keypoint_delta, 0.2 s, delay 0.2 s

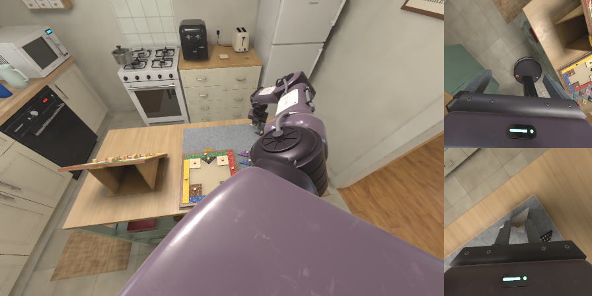R 230 679 726, 13 94 31, 92 0 -39, 32. L -504 267 -16, 0 100 0, 54 0 84, 110. Base. Head -57 52. Camera 719, 0 79 61, 100 0 0

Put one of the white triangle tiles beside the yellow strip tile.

R499504500525500491476500511 L500500500500500500500500500 B500500500
